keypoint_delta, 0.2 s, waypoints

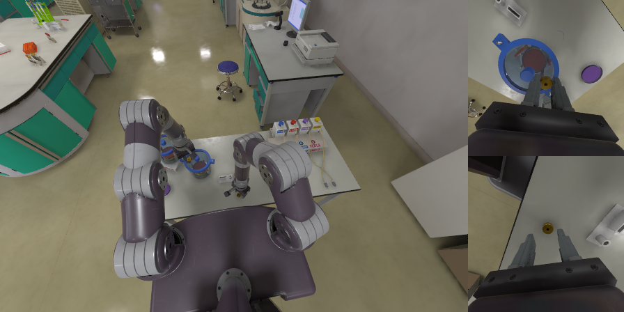R 38 918 319, 1 100 0, -72 1 69, 45. L -246 757 455, 1 100 1, -81 1 -59, 24. Base. Camera 967, 0 85 53, 100 0 0

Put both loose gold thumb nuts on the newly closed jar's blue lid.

R489507499500499500501499500 L436518540501500504494501498 B500500500
